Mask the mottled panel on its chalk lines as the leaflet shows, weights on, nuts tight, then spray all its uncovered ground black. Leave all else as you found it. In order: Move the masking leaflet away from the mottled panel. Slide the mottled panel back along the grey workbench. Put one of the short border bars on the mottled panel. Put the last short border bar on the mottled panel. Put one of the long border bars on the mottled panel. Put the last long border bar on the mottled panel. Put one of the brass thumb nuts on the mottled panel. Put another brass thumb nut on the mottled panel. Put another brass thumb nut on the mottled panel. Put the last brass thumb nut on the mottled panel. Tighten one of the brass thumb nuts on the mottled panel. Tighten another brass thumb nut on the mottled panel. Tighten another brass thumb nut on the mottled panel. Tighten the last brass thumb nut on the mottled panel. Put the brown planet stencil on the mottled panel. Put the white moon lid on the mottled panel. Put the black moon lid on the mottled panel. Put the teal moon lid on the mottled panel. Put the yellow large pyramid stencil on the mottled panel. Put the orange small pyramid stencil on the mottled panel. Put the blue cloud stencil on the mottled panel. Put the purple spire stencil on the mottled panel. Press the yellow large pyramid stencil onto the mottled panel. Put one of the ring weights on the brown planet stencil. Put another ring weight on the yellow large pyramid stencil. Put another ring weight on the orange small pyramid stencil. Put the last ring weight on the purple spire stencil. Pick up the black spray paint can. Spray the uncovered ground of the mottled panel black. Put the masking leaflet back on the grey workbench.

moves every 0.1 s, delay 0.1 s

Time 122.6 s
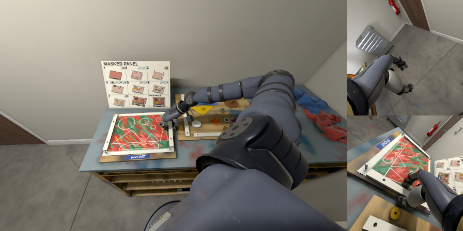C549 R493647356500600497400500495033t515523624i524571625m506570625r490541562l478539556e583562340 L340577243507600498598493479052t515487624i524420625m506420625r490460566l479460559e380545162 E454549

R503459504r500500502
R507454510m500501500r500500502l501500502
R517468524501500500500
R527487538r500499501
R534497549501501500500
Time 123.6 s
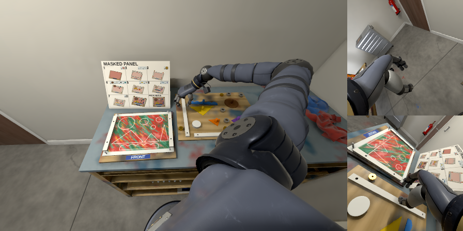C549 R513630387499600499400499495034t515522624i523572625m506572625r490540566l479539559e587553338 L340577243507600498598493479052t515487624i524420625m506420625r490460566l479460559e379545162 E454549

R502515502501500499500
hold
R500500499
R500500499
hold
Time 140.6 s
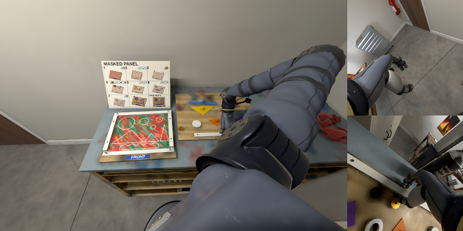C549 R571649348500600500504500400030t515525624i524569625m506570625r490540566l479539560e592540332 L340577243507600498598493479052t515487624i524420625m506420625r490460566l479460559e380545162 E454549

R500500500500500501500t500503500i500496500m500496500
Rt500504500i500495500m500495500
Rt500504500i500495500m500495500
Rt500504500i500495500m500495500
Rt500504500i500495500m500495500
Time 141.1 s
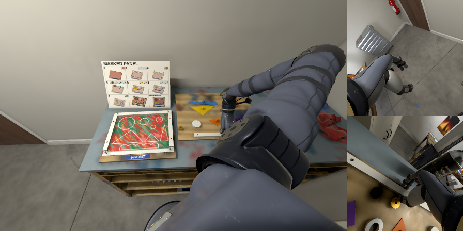C549 R571649348499600500504500400023t515527624i524565625m506565625r490540566l479539560e592540332 L340577243507600498598493479052t515487624i524420625m506420625r490460566l479460559e380545162 E454549

Rt500505500i500495500m500495500
Rt500503499i500499499m500499499
Rt501508498i499498499m500498499r500500498l500500498
Rt501512497i499496498m500497498r500500497l501500497
Rt501511497
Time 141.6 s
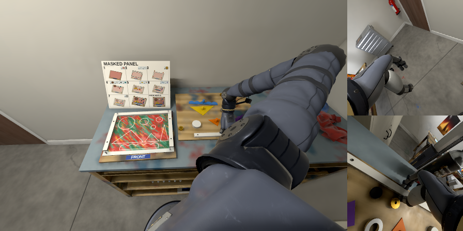C549 R571649348499600500504500400019t515528625i524562625m506562625r490540566l479539560e592540332 L340577243507600498598493479052t515487624i524420625m506420625r490460566l479460559e380545162 E454549

Ri499494498m499495498r500500497l501501497
Rr500500497
Rl500500498
Rm500495498r500500497l500500498
hold
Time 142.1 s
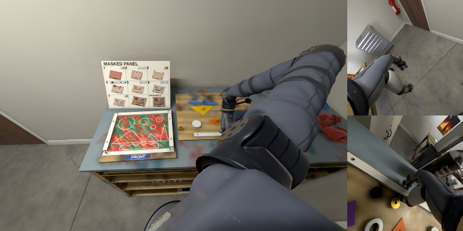C549 R571649348499600500504500400018t515529624i524562625m506562625r491540561l479540555e592540332 L340577243507600498598493479052t515487624i524420625m506420625r490460566l479460559e380545162 E454549

Rr500500497l500501498
hold
hold
R500497500r499501499l500501498
R500487500
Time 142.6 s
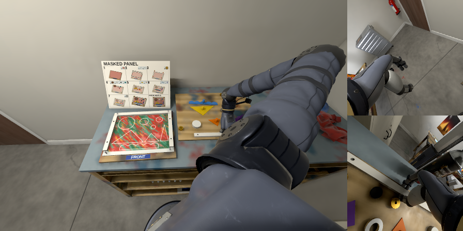C549 R571649348499600500504500400018t515529624i524562625m506562625r491540558l479541553e592540332 L340577243507600498598493479052t515487624i524420625m506420625r490460566l479460559e380545162 E454549

R499474500
R494461502r500501499
R484454505
R466463511
R449478518t500510497r500502499
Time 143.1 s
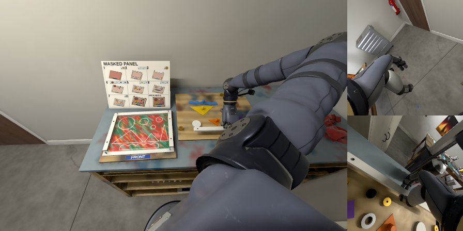C549 R568633349499600500504500400018t515529624i524562625m506562625r490542556l478541551e594531328 L340577243507600498598493479052t515487624i524420625m506420625r490460566l479460559e379545162 E454549

R440492520
R437499519
R436500514500499500500
R435500507
R434500500
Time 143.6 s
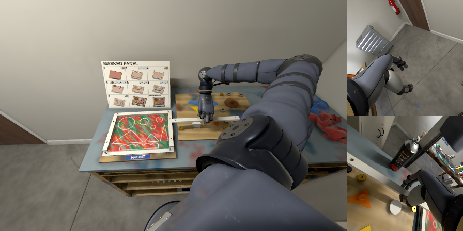C549 R536627357500600499505499400018t514529624i523562625m506562625r490543556l478541551e588551337 L340577243507600498598493479052t515487624i524420625m506420625r490460566l479460559e380545162 E454549

R434499496
R435499491
R437500486e455530515
R439500480501499500500
R440500475
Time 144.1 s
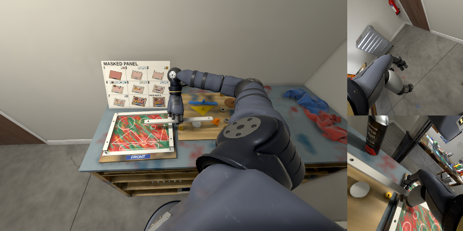C549 R501627354500600499505499400018t514529624i523562625m506562625r490543556l478541551e566575347 L340577243507600498598493479052t515487624i524420625m506420625r490460566l479460559e380545162 E454549

R442500469
R445500465
R449501461
R452502458
R457510458
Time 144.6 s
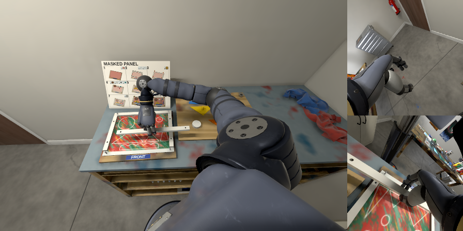C549 R469627337501600500506500400018t514529624i523562625m506562625r490543556l478541551e540586350 L340577243507600498598493479052t515487624i524420625m506420625r490460566l479460559e380545162 E454549

R463518463e465514492
R476522476
R489521489
R498514497
R501504500500499500500
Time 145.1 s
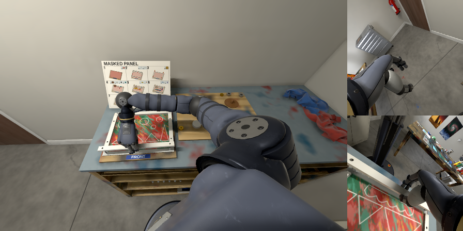C549 R453636321501600500506500400018t514529624i523562625m506562625r490543556l478541551e525594346 L340577243507600498598492479052t515487624i524420625m506420625r490460566l479460559e380545162 E454549

hold
hold
hold
R500500500
hold
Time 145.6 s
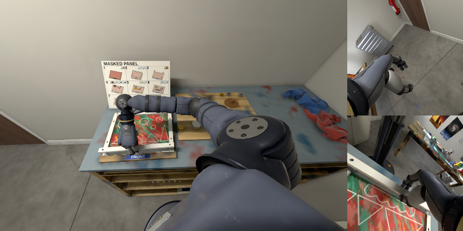C549 R453637321501600501507500400018t514529624i523562625m506562625r490543556l478541551e525594345 L340577243507600498598493479052t515487624i524420625m506420625r490460566l479460559e380545162 E454549

hold
hold
hold
hold
hold
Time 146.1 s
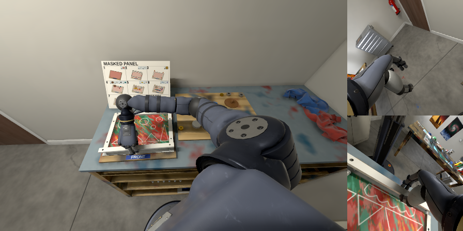C549 R453638321501600500507500400018t514529624i523562625m506562625r490543556l478541551e525594345 L340577243507600498598493479052t515487624i524420625m506420625r490460566l479460559e380545162 E454549

R500504500500501502500
R499508500
R500509500499501501500
R500507500t502510498i500495499
R500506500
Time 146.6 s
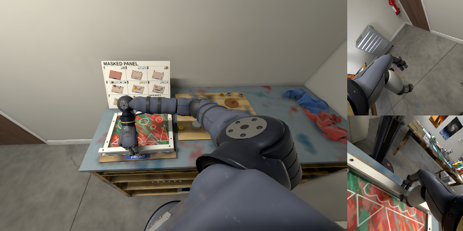C549 R453640320499600500506500400018t514529624i523562625m506562625r490543556l478541551e525595345 L340577243507600498598493479052t515487624i524420625m506420625r490460566l479460559e380545162 E454549

R500505500
R500503500
hold
hold
hold
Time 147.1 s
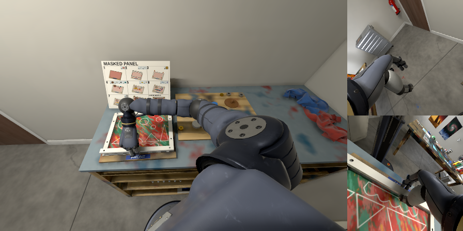C549 R452643321499600500506500400018t515529624i524562625m506562625r490543556l478541551e526596344 L340577243507600498598493479052t515487624i524420625m506420625r490460566l479460559e380545162 E454549

hold
hold
hold
hold
hold
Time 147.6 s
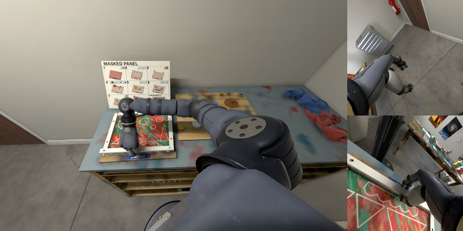C549 R452642321499600500506500400018t515529624i524562625m506562625r490543556l478541551e526596344 L340577243507600498598493479052t515487624i524420625m506420625r490460566l479460559e380545162 E454549

hold
hold
hold
hold
hold
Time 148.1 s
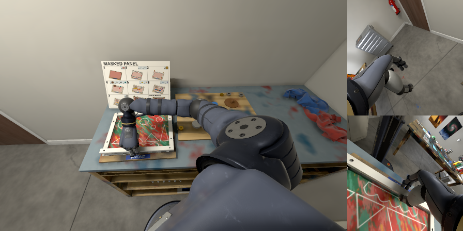C549 R452642321499600500506500400018t515529624i524562625m506562625r490543556l478541551e526596344 L340577243507600498598493479052t515487624i524420625m506420625r490460566l479460559e380545162 E454549

hold
hold
hold
hold
R500506500
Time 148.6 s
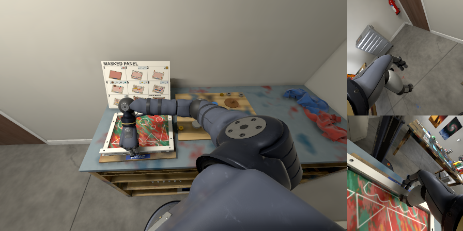C549 R452642321499600500506500400018t515529624i524562625m506562625r490543556l478541551e526596344 L340577243507600498598493479052t515487624i524420625m506420625r490460566l479460559e380545162 E454549

R500512500
R501511499
R501506500t501508498i499496499m500496498
Rt500503500i500499500m500499500
Rt500499500i500501500m500501500
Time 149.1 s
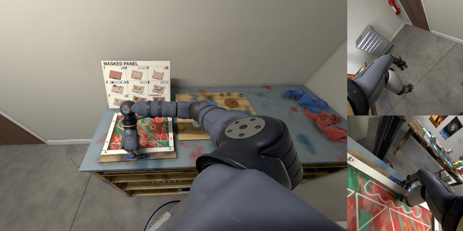C549 R453647320499600499506500400018t515529624i524562625m506562625r490543556l478541551e526597343 L340577243507600498598493479052t515487624i524420625m506420625r490460566l479460559e380545162 E454549

R500501500t500498500i500502500m500502500
Rt500497500i500503500m500503500
Rt500495500i500504500m500504500
Rt500492500i500507500m500506500r500498504l500500503
Rt500492500m500505500l500499503
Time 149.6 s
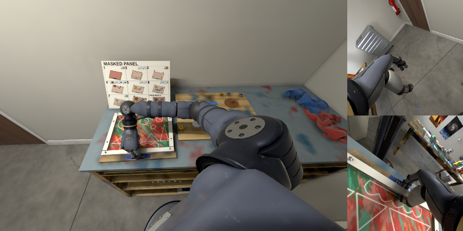C549 R453647320499600500506500400023t515527624i524565626m506566625r490543556l478541551e526597343 L340577243507600498598493479052t515487624i524420625m506420625r490460566l479460559e380545162 E454549

Rt500493500r500498507l501498506
Rt500495500r500500504l500499504
R500498501r500500504l500500503
R500488501i499500500l500500502
R500476500i499502500m500503500r500500502
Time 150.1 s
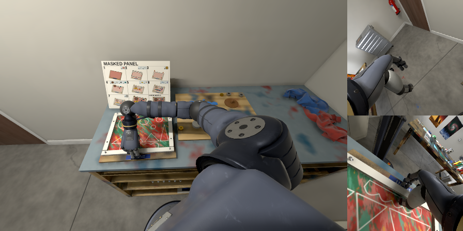C549 R453647321499600500506500400036t515519624i524571626m506570625r490541563l478540557e526597343 L340577243507600498598493479052t515487624i524420625m506420625r490460566l479460559e380545162 E454549

R504463502500501500500t500501501
R511457506500503500500t500502501r500499501l500500501
R526467516500507500500t500502500r500499501
R540482526500511500500
R549493532500513499500l501499501e557481504
